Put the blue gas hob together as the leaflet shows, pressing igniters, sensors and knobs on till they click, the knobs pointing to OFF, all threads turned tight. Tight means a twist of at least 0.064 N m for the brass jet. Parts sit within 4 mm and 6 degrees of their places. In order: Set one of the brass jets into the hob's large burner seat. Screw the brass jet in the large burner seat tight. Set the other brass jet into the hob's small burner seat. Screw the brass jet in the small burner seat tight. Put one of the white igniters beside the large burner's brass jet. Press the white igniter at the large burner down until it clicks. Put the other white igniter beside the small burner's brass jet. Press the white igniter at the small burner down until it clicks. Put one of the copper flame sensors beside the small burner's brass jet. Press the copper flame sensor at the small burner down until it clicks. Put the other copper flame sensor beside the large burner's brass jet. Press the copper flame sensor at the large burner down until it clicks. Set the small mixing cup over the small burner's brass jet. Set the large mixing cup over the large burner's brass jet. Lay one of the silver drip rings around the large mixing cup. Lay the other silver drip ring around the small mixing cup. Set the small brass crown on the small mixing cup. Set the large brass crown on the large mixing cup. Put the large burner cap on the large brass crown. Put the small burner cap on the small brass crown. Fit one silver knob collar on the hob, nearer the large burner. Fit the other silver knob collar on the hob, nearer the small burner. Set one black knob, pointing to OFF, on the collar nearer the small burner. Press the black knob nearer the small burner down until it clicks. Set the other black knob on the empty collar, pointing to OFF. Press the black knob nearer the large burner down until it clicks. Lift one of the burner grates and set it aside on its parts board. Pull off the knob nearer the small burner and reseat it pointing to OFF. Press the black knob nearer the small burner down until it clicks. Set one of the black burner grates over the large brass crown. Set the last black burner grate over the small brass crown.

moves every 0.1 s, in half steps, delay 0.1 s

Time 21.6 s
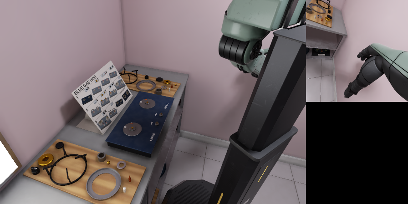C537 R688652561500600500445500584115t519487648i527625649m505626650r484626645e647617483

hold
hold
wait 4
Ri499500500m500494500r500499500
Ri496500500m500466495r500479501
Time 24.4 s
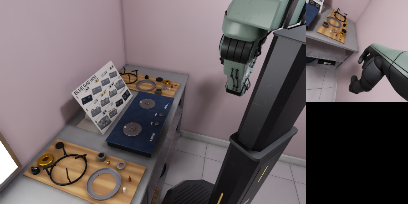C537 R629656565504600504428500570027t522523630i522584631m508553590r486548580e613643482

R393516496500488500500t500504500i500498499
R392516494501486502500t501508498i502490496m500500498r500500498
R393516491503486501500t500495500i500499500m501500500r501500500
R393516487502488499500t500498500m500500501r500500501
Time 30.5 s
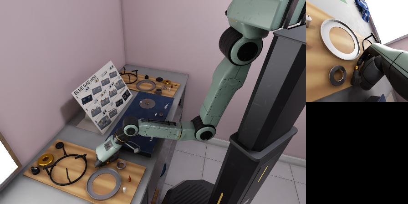C537 R448711409486597522415499447008t523537629i524577631m508552590r487548580e565664425

Rt500502500i501495500
Ri500495500
Rt500502500i500495500
Rt500502500i500495500
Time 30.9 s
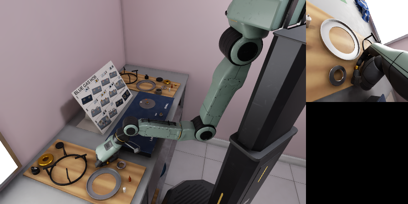C537 R448711409486597522415499447005t523539629i524573631m508552590r487548580e565664425

Rt500503499i501495500
Rt500500499i500499499
Rt500502498i500498498m500500498r500500498
Rt500503498i500496498m500499496r500500496
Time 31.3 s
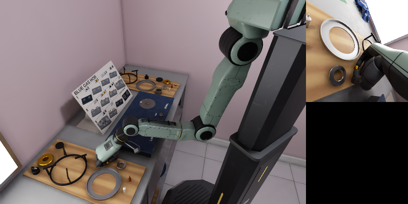C537 R448711409486597522415499447002t523540629i524571631m508552590r487548580e565664425

hold
R503504501m500500496r500500496
Rm500500496r500500497
Rm500500496r500500497
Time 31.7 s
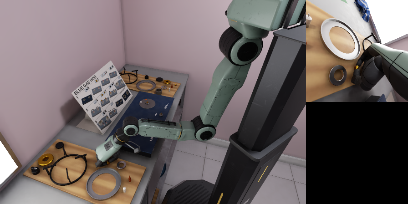C537 R449711409486597522415500447002t522541628i524571630m508552585r487548575e565664425

Rm500500496r500501497
R503500501m500500496r500501497
R503482501
R503456501i501496499m500500497r500501497
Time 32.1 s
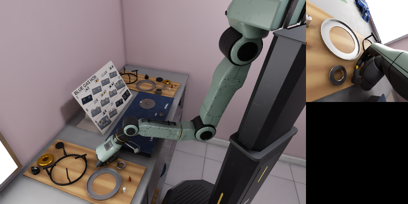C537 R449711409486597522415500447001t522541628i524570630m508552580r487549571e565664425

R501428502t500502500i500497499m500501498
R503416505i500498499m500501500r500501499
R513428529500506500500r500500501
R528450556500510500500t501503499i501497499
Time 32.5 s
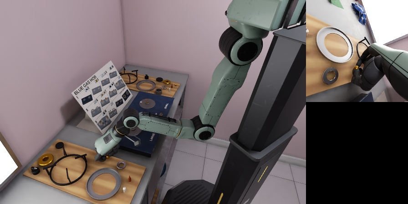C537 R450695411486597522415499447002t522540628i524570630m508553578r487550569e563664425

R540474574499512498500
R547492584499516498500t501504498i501496498m500501499r500501499
R548500585502518499500m500501498r500501498
R548500585502518499500i500496498
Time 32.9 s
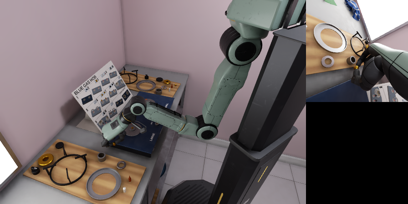C537 R459690427488597522410499457002t523541628i525570630m508553578r486551569e572665427

R546500586502518499500t500504499m500500498
R545502585502518499500
R544502583502520499500
R542500578502520499500
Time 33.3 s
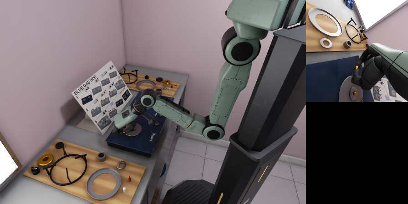C537 R469690446491597524405499469002t523541628i524570630m508554576r487551568e580666427

R532500560502514499500
R521502539502510499500
R510500519
Rt500503499m500500501
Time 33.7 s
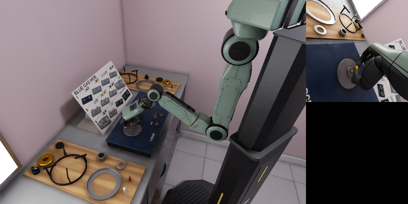C537 R476690458494597525402499479002t523541628i524570630m508554576r487551568e583665426

Rt500502499i500498499m500500503r500500502
Rm500499504r500499503
R500502500m500499504r500499503
R498510501r500499503
